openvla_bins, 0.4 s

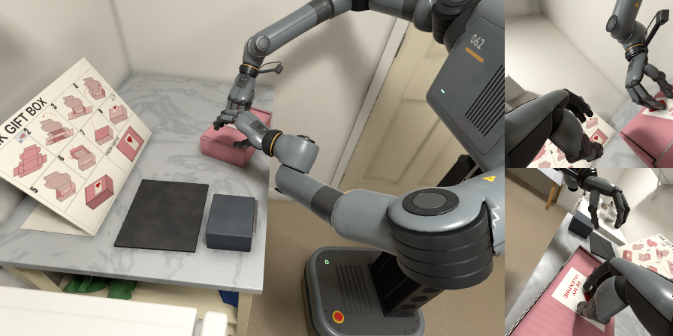R -34 -174 950, -8 70 71, -43 62 -66, 22, tips 20 28 124, 25 69 126, 6 65 125, -14 66 121. L -57 -95 759, -64 18 75, 48 85 20, 50, tips 17 -14 124, 27 -80 125, 6 -80 125, -15 -80 121. Base. Camera 646, 6 -70 -71

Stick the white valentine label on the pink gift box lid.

105 115 131 128 128 128 75 126 123 128 128 130 127 128 131 128 128 131 128 128 128 128 128 128 128 134 128 128 128 128 128 128 128 128 128 128 128 128 128 128 128
